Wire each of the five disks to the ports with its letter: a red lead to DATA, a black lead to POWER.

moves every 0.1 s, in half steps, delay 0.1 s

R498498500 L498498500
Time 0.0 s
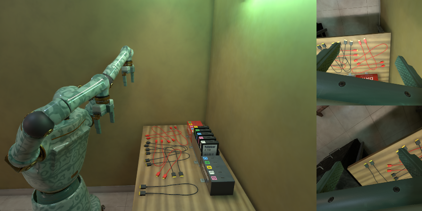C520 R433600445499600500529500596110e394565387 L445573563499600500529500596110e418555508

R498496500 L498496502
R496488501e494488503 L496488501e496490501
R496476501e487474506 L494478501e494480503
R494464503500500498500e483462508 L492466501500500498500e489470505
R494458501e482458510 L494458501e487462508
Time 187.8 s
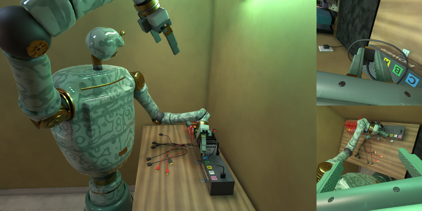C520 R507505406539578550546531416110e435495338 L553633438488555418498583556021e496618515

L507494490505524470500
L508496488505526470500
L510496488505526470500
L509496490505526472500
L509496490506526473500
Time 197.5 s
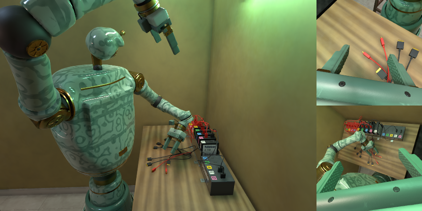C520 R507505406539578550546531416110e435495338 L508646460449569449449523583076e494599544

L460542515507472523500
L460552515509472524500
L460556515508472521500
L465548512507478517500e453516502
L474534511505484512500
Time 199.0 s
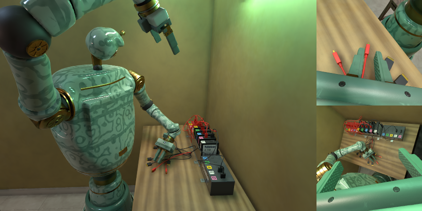C520 R507505406539578550546531416110e435495338 L492664459450561439423500563021e476605545

L483514474
L488520484
L494528494e485518483
L498528499
L500522500
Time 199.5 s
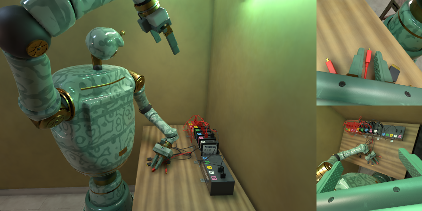C520 R507505406539578549546531416110e435495338 L488669455450561439423500563021e473610540

L500516500
L500510500
hold
L500502500
L500502500501500498479
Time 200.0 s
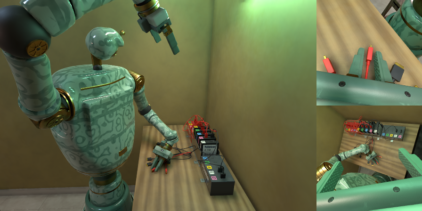C520 R507505406539578550546531416110e435495338 L488673455450561439423500563021e473612539

hold
hold
hold
hold
hold
L502478501501500496500
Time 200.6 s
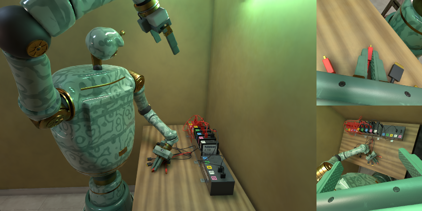C520 R507505406539578550546531416110e435495338 L488673455450561439423500563008e473612539

L505454506505504491500
L517438524510508482500
L534434546512512474500e529446547
L547444563513514471500e531438549
L556458574516514469500e529434547
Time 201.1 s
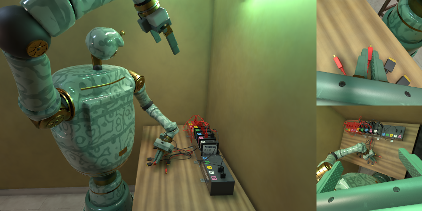C520 R507505406539578550546531416110e435495338 L492662460455571445426505567008e477604546

L560464577516514469500e526432544
L560464577516516469500e521430540
L560464577516516469500e512432535
L561464578516516469500e501440530
L561466578516514469500e488454526
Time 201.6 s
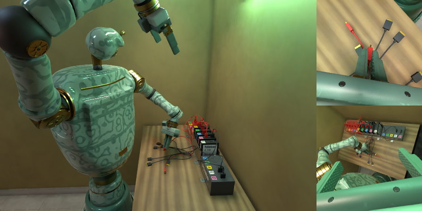C520 R507505406539578550546531416110e435495338 L508651479472588461439514578008e482586558

L563464579517514467500e477468520
L565462581517516467500e470480516
L564462583517516467500
L566460584517514467500
L567458586517512467500
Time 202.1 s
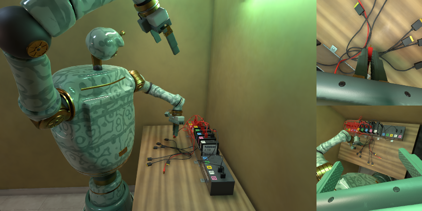C520 R507505406539578550546531416110e435495338 L523642498492596475454518587008e476578563

L569458587518512470500
L569458587518514470500
L569456587517514467500
L569456587517514467500e476528490
L568458582517514467500e483530488
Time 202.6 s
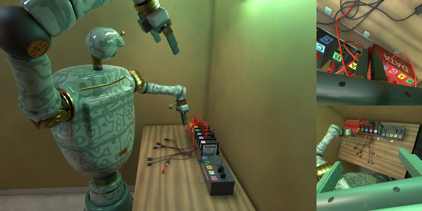C520 R507505406539578550546531416110e435495338 L540631519517598489470516594008e469579563

L571462573517514467500
L579478550517514467500
L585496524517514467500
L580522500515512467500
L567548487514512469500
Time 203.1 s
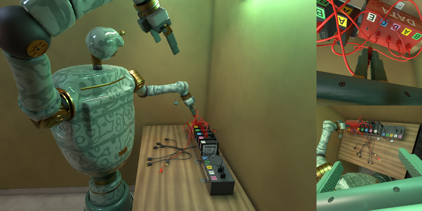C520 R507505406539578549546531416110e435495338 L562623537546589499489507599008e470586560

L537576482510510476500
L508594482507508483500
L492586485503504490500
L488566490502502494500
L491536495
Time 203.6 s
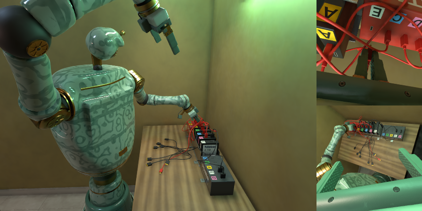C520 R507505406539578549546531416110e435495338 L570641533561579502497500600008e468598553

L495516496
hold
hold
hold
hold
L499502502
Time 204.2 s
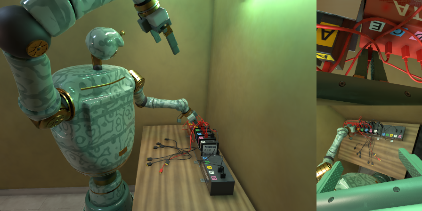C520 R507505406539578550546531416110e435495338 L569645533562578502498499600008e466601551

hold
hold
hold
L506498506
L513498511
L513504511
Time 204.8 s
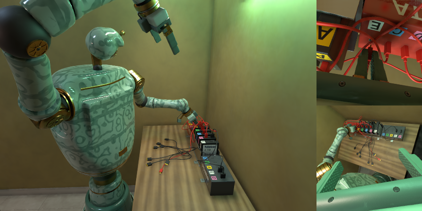C520 R507505406539578550546531416110e435495338 L570645534562578502497499600008e466600551

L508514507501502498500
L503518503
L497516501
L493510496
L487504489
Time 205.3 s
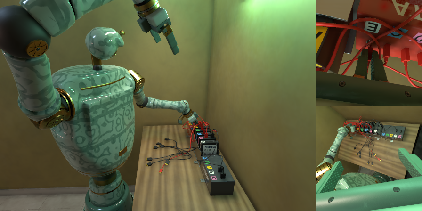C520 R507505406539578550546531416110e435495338 L571648534563578502498499600008e467601551

L484500484
L482500484
L483500486
L490500493
L503500503
